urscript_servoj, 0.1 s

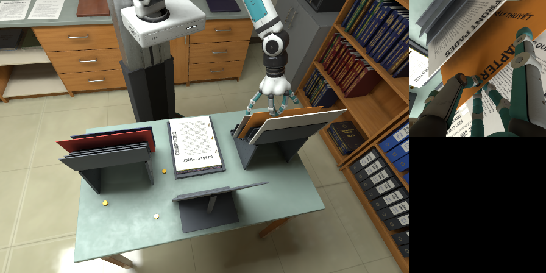R joints -17 36 96 -12 26 53, 701 169 352, 39 2 -92, 83 -44 34, 0, tips 0 -6 145, 100 -32 140, 6 6 147, -5 6 147, -93 -30 143. Torso joints 897. Base. Camera 990 -401 978, -43 37 -82, 56 83 8
servoj([-0.2906, 0.6257, 1.6805, -0.2130, 0.4498, 0.9197])
rq_move(255)
set_thumb([0.000, -0.006, 0.145])
set_index([0.100, -0.032, 0.140])
set_middle([0.006, 0.006, 0.147])
set_ring([-0.005, 0.006, 0.147])
set_little([-0.093, -0.030, 0.143])
set_torso([0.897])
set_base([0.000, 0.000, 0.0000])

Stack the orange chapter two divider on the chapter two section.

servoj([-0.2436, 0.5854, 1.5924, -0.0338, 0.6331, 0.7125])
rq_move(237)
set_thumb([0.000, 0.012, 0.132])
set_index([0.100, -0.032, 0.141])
set_middle([-0.008, -0.010, 0.131])
set_ring([0.009, -0.012, 0.132])
set_little([-0.090, -0.030, 0.145])
set_base([0.000, 0.000, 0.0003])
